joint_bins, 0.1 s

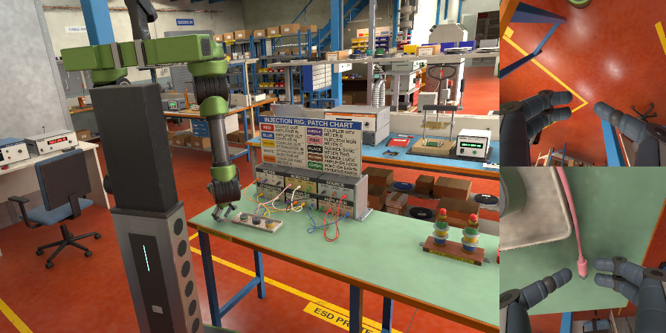R joints -34 -21 97 -34 -45 -103, 356 -61 13, 9 26 -96, -94 34 0, 27, tips 0 -22 130, 12 21 131, -12 22 131. L joints 2 -18 116 -43 -99 -68, 372 319 135, 25 11 -96, -42 91 0, 27, tips 0 23 129, 12 -21 131, -12 -21 131. Torso joints 816. Base. Camera -1069 -805 838, 88 35 -33, 34 -94 -9

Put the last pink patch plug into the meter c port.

128 128 127 127 129 129 54 128 128 128 128 128 128 128 128 128 128 128 128 128 128 128 54 128 128 128 128 128 128 128 128 128 128 128 128 128
